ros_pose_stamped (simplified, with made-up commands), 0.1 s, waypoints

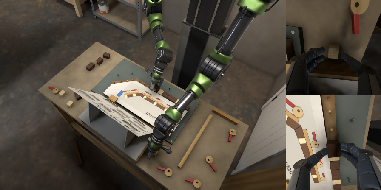R 300 -62 78, -3 0 -100, -100 -1 3, 28, tips 0 -21 144, 12 23 146, -12 23 146. L 632 155 47, -1 0 -100, 100 4 -1, 43, tips 0 30 146, 12 -29 146, -12 -29 147. Base. Camera 907 288 1094, -42 -32 -85, -59 81 -1
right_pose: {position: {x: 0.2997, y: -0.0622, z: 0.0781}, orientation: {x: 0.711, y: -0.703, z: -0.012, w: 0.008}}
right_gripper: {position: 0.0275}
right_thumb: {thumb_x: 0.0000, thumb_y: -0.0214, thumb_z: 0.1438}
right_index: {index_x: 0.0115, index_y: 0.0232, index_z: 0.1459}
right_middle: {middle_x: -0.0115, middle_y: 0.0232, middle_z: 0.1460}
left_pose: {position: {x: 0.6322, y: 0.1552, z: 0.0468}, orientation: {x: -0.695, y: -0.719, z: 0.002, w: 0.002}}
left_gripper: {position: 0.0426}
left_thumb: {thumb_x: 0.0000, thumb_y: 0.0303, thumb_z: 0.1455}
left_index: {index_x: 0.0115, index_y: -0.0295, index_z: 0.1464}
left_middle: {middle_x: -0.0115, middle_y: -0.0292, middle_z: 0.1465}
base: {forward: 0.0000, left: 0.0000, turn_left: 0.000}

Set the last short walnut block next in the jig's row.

right_pose: {position: {x: 0.3018, y: -0.0603, z: 0.0697}, orientation: {x: 0.712, y: -0.703, z: -0.012, w: 0.008}}
right_gripper: {position: 0.0129}
right_thumb: {thumb_x: 0.0000, thumb_y: 0.0036, thumb_z: 0.1327}
right_index: {index_x: 0.0115, index_y: -0.0006, index_z: 0.1370}
right_middle: {middle_x: -0.0115, middle_y: -0.0007, middle_z: 0.1370}
left_pose: {position: {x: 0.6320, y: 0.1554, z: 0.0269}, orientation: {x: -0.695, y: -0.719, z: -0.002, w: -0.001}}
left_gripper: {position: 0.0382}
left_thumb: {thumb_x: 0.0000, thumb_y: 0.0263, thumb_z: 0.1455}
left_index: {index_x: 0.0115, index_y: -0.0255, index_z: 0.1464}
left_middle: {middle_x: -0.0115, middle_y: -0.0253, middle_z: 0.1465}
base: {forward: -0.0001, left: 0.0007, turn_left: 0.001}
